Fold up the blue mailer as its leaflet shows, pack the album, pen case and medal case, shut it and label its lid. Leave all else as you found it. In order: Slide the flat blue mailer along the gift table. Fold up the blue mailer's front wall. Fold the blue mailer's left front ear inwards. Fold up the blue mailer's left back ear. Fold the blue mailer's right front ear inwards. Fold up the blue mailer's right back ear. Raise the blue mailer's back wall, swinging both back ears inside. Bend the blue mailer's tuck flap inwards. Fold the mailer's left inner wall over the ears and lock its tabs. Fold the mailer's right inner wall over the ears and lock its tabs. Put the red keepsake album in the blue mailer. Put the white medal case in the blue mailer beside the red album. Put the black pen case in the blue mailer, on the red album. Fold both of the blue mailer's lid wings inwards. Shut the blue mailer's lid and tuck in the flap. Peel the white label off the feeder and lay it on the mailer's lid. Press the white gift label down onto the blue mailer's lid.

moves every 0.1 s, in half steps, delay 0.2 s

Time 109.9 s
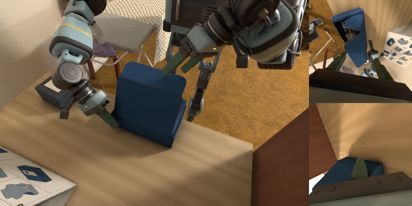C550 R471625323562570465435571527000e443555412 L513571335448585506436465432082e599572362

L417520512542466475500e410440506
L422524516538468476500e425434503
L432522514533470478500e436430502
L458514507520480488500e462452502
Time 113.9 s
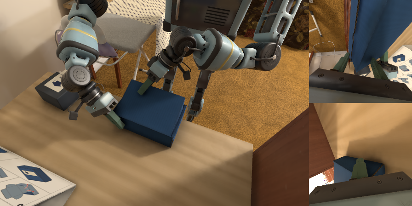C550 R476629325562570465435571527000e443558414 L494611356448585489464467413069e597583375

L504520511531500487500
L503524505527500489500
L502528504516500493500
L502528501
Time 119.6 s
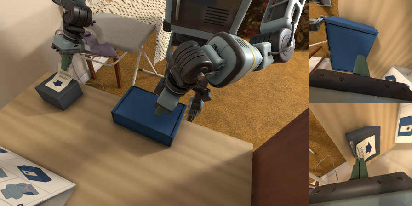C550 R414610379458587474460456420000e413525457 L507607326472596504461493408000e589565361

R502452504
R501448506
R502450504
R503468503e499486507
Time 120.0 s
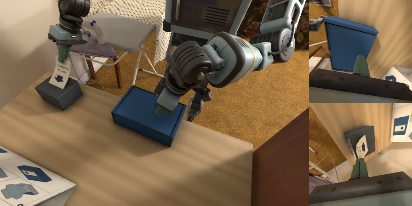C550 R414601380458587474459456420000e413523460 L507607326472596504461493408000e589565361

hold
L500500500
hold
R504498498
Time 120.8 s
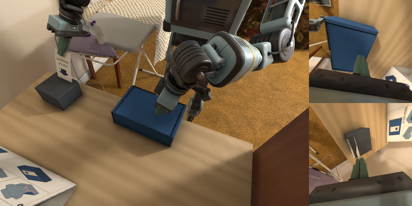C550 R418593378457586474458455421000e413520461 L507607326472596504461493408000e589565360

R600480461494518492500e520488413
R601488462490510497500e524492414
R600498461483502504500e530504413
R600512461481496510500e538516407
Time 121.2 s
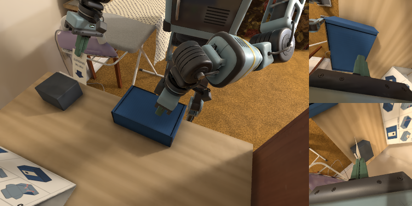C550 R439587370458587475445454430000e415518444 L507607326472596504461493408000e589565361

R600512458479492513500
R600516458479490516500
R600522458478490521500
R598522456478490521500e583534402
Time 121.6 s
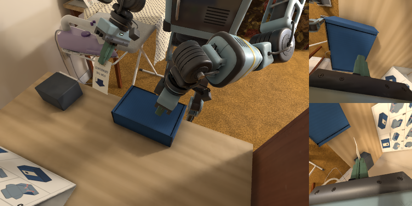C550 R461589361453579461452440436000e423520425 L507607326472596504461493408000e589565361

R598522456478488521500e592534410
R598522459478488521500e598538422
R593532465479488519500e600546435
R583542475480490518500e593550450
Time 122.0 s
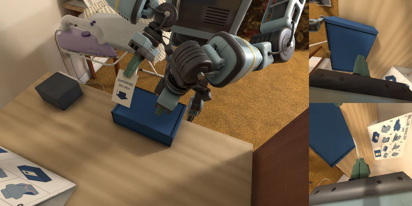C550 R482594352446564446467424444000e441528404 L507607326472596504461493408000e589565361

R553556495488494511500e566552474
R528562513e539548493
R512556520
R508546519
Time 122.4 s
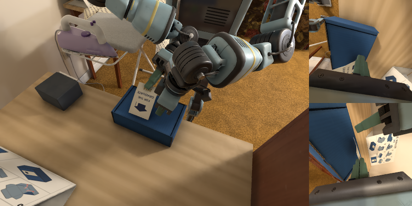C550 R497604348443551436478415451000e460539393 L507607326472596504461493408000e589565361

R505526512
hold
hold
R498500499
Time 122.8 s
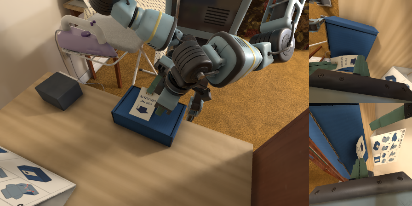C550 R499612352443551436478415451000e463546394 L507607326472596504461493408000e589565361

L496502502
R496502499 L474506510
R494506501500502500500 L451510519500502500500
R493512502 L440514526500504500500
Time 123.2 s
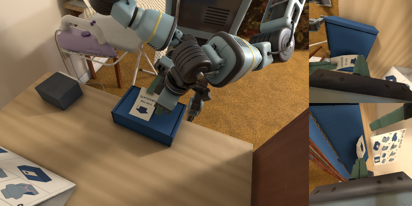C550 R499612352443552436478415451000e463545394 L506607327472596504461493408000e589565361

R497516503 L441520524
R502516501 L445530522
R503514503 L452540520
R502508501 L471542513
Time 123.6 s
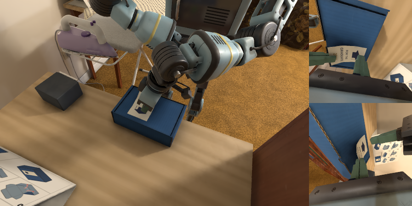C550 R498615352442552437478415451000e463547395 L493611332473596505460494409000e578563364

R502504501500500500516 L489536504
R500496500 L498522499
R500494500
L500514500
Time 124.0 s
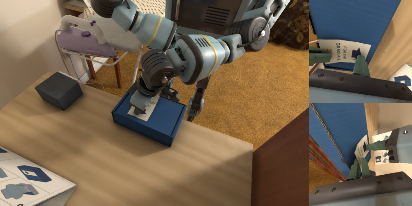C550 R498616352442551436478415452015e463548395 L488618334472596505459493409000e571561368

hold
hold
hold
hold
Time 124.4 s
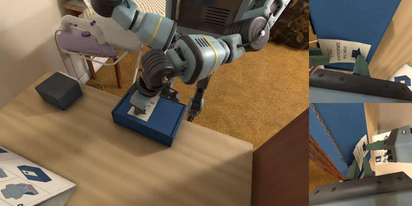C550 R498616353442552437478415451016e463548395 L488618334473596505459493409000e571561369

hold
R498498496
hold
R497500497
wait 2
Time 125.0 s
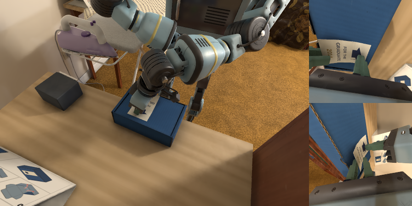C550 R498615352442552437478415452016e463548395 L488618334473596505459493409000e571561369

R510490510
R515478526501502498540 L500512500
R500468541508500494540e477480502 L500500500
R475460549513500487538e446464515 L502488507
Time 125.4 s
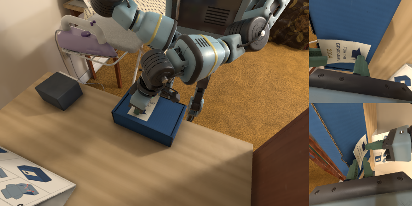C550 R500614354442552437478415451016e463548395 L488618334473596505459493409000e571561369

R460454555516500484500e425456529 L513484531500502500500e535524495
R456452560518498484500 L524492556e552542499
R456456560521498484500 L525518549e539540506
R460458552518500484500 L512528523
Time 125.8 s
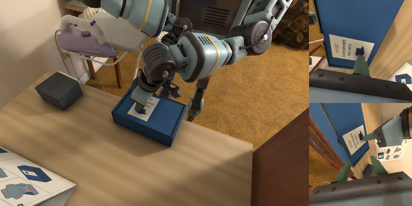C550 R494605365448563442470423444060e453541398 L490615338472596505459493409000e574564368

R473474532510500490500 L501520506
R490494512 L499512502
L499498502
L502486507
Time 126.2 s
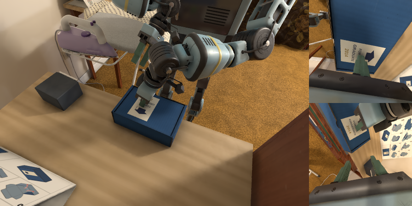C550 R488598374455573449464432436060e439533407 L492618343472596504459492409000e579569369

L513484534
L525494557
L523516548
L510530519
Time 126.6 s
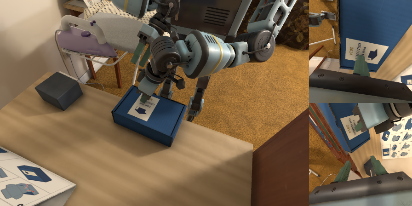C550 R487598374455573449464432436060e439533407 L494616348473596505459493409000e581571369

L502524504
R498502499 L499514502
hold
hold
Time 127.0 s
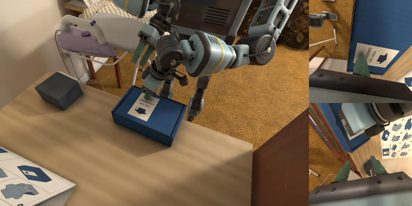C550 R487598374454573449464432436060e439533407 L496618352472596504459492409000e585575371

L503490500503500500540
L513466500503500500540
L538448495500500500540e536494478
L566448489500500500540
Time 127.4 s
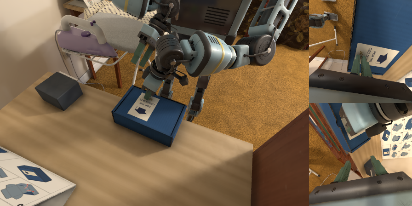C550 R487598374455573449464432436060e439534407 L497617352473596506459494409013e585575371

L580452488500500500500
L581456489
L580456488
L576458490
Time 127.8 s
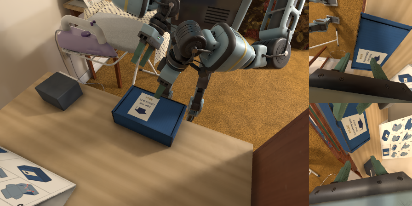C550 R487598374454573449464432436060e439533407 L511606350472596505459493409060e595575367

L546474494
L517492498
hold
hold
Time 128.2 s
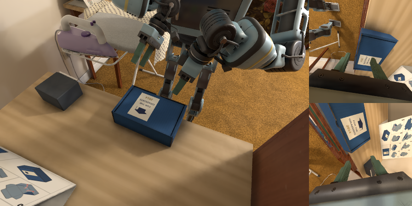C550 R487598374454573449464432436060e439533407 L523598348472596505459493409060e607576364

hold
hold
hold
hold
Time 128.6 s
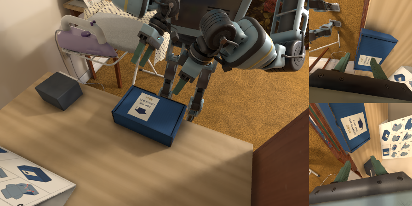C550 R487598374454573449464432436060e439533407 L523598348472596505459493409060e607576364

hold
hold
hold
hold
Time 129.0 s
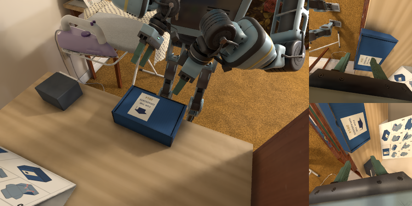C550 R487598374454573449464432436060e439533407 L523598348472596505459493409060e607576364

hold
hold
hold
hold
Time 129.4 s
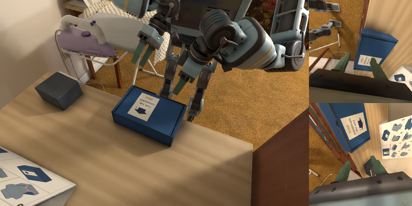C550 R487598374454573449464432436060e439533407 L523598348472596505459493409060e607576364

done
